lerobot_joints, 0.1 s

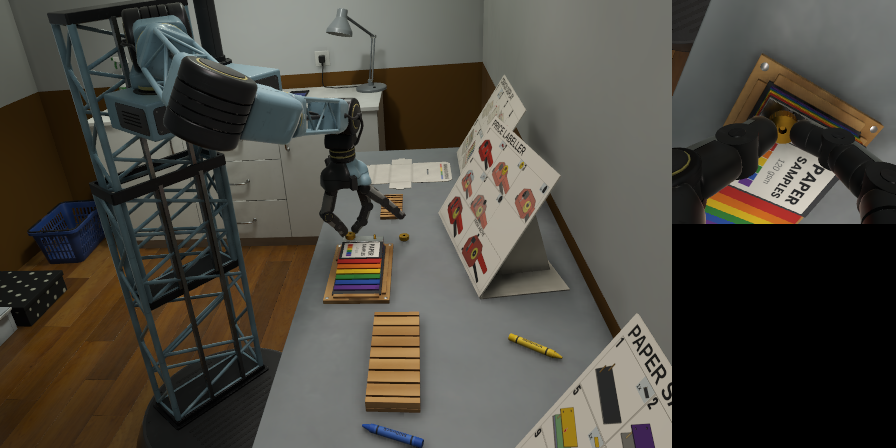R joints 26 93 61 138 -114 73 50, 365 230 77, -1 1 -100, 41 91 1, 8, tips 0 -17 175, 30 125 157, 0 14 178, -30 124 157. Torso joints 757. Camera 1268 -627 704, -67 60 -44, 70 71 -9
{"j1.pos": 25.8, "j2.pos": 92.8, "j3.pos": 61.4, "j4.pos": 137.7, "j5.pos": -113.8, "j6.pos": 72.6, "j7.pos": 50.3, "grip.pos": 5, "thumb_x.pos": 0.0, "thumb_y.pos": -17.1, "thumb_z.pos": 175.3, "index_x.pos": 30.3, "index_y.pos": 124.8, "index_z.pos": 156.8, "middle_x.pos": 0.0, "middle_y.pos": 14.5, "middle_z.pos": 177.5, "ring_x.pos": -30.3, "ring_y.pos": 124.3, "ring_z.pos": 157.2, "t1.pos": 757.4}

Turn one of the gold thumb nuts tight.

{"j1.pos": 27.4, "j2.pos": 96.8, "j3.pos": 62.7, "j4.pos": 137.2, "j5.pos": -115.1, "j6.pos": 76.8, "j7.pos": 70.9, "grip.pos": 13, "thumb_x.pos": 0.0, "thumb_y.pos": -17.1, "thumb_z.pos": 176.3, "index_x.pos": 30.3, "index_y.pos": 124.5, "index_z.pos": 157.1, "middle_x.pos": 0.0, "middle_y.pos": 24.8, "middle_z.pos": 182.2, "ring_x.pos": -30.3, "ring_y.pos": 124.3, "ring_z.pos": 157.2, "t1.pos": 756.5}
